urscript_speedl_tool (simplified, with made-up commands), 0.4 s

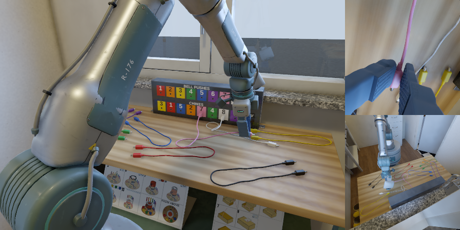R 239 398 748, 19 97 17, 35 -23 91, 11. Base. Camera 460, -1 40 91, 100 3 0

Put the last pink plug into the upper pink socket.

speedl(in_tool([0.082, 0.087, -0.067, -0.07, 0.21, -1.02]), a=5)
rq_move(255)
set_base([0.000, 0.000, 0.000])
